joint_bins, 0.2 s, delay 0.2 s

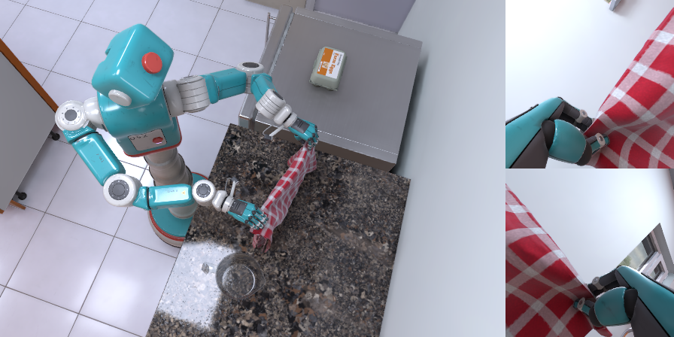R joints 81 -13 -85 67 -10 -31 86, 399 248 1136, 53 60 -60, 41 44 80, 0, tips 10 22 82, 15 32 83, 2 32 83, -9 31 81, -18 30 72. L joints -37 49 71 135 35 -72 38, 243 427 1136, 42 36 -84, -64 -54 -55, 0, tips 11 -16 82, 13 -26 80, 3 -25 81, -8 -28 81, -17 -30 72. Torso joints 440. Camera 614 129 2122, -34 12 -93, 27 96 3

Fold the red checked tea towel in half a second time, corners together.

113 133 123 145 121 102 125 0 128 128 128 128 128 128 128 128 128 128 128 128 128 128 128 123 103 120 136 123 145 122 0 128 128 128 128 128 128 128 128 128 128 128 128 128 128 128 128
